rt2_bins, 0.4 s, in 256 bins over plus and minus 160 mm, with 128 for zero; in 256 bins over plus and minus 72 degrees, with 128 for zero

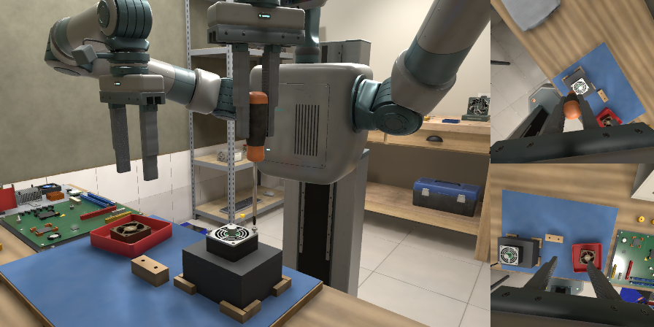R 531 -110 184, 0 0 -100, -10 -99 0, 74. L 499 123 272, 0 0 -100, 84 -54 0, 29. Base. Camera 941 402 340, -81 -54 -23, -56 83 0

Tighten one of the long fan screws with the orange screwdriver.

0 128 128 128 128 128 128 107 128 128 120 128 128 124 255 128 128 128
